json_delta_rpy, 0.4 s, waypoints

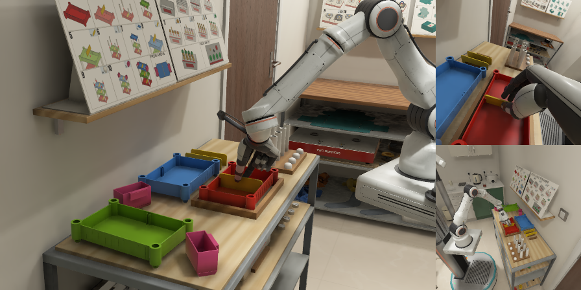R 488 358 81, 34 9 -94, 30 -95 2, 8, tips 21 53 176, 34 81 178, 9 83 178, -14 60 80, -31 60 73. Base. Camera -497 1471 667, 66 -68 -31, -71 -71 3

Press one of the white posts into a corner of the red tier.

{"arm": {"position": {"x": 7.3, "y": -21.7, "z": 38.6}, "rotation": {"roll": -0.7, "pitch": 2.1, "yaw": 4.6}, "grip": 0.25, "thumb": {"thumb_x": 0.0, "thumb_y": -13.8, "thumb_z": 0.0}, "index": {"index_x": 0.0, "index_y": 13.4, "index_z": 0.0}, "middle": {"middle_x": 0.0, "middle_y": 11.3, "middle_z": 0.0}, "ring": {"ring_x": 0.1, "ring_y": -2.5, "ring_z": 11.1}, "little": {"little_x": 1.2, "little_y": -3.4, "little_z": 7.1}}, "base": {"forward": -0.1, "left": -0.2, "turn_left": 0.0}}
